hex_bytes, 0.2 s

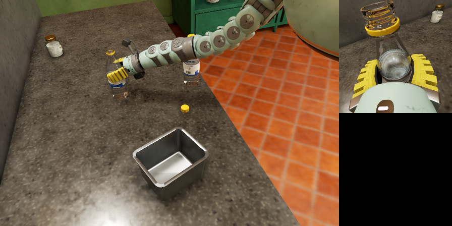R -241 532 814, -93 36 10, 11 0 99, 57. Camera 1420, -4 68 73, 100 5 0

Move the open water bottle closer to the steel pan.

8178087F7800800800751
